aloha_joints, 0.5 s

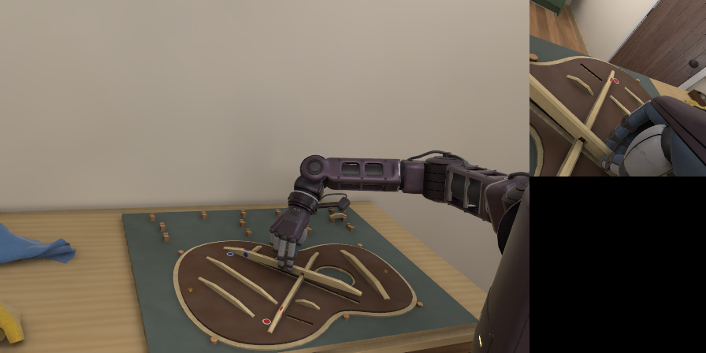R joints 62 65 -72 82 122 -71 -81, 457 -279 42, -1 9 -100, 7 99 9, 1, tips 13 31 104, 20 45 105, 5 45 105, -8 36 47, -18 35 42. Torso joints 709. Base. Camera 206 566 558, 34 -87 -35, -91 -40 13
[1.082, 1.143, -1.251, 1.427, 2.134, -1.245, -1.416, 0.01, 0.013, 0.031, 0.104, 0.020, 0.045, 0.105, 0.005, 0.045, 0.105, -0.008, 0.036, 0.047, -0.018, 0.035, 0.042, 0.709, 0.000, 0.000, 0.000]

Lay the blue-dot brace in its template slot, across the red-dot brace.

[1.035, 1.160, -1.236, 1.436, 2.160, -1.194, -1.483, 0.00, 0.018, 0.071, 0.077, 0.015, 0.024, 0.093, 0.003, 0.020, 0.086, -0.009, 0.036, 0.046, -0.018, 0.035, 0.042, 0.709, 0.000, 0.000, 0.000]
